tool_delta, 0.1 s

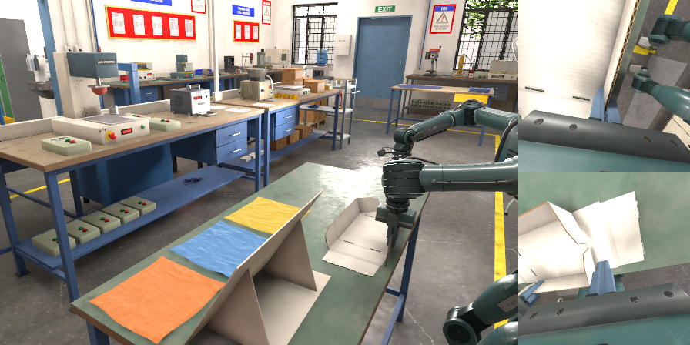R 531 517 1263, -9 99 -14, 60 17 78, 0. L 434 592 1001, 0 100 0, 84 0 -55, 2. Base. Camera 621, 0 33 94, 100 -1 0

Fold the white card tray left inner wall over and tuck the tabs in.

R510538495512498505501 L500500501500500500498 B500500500
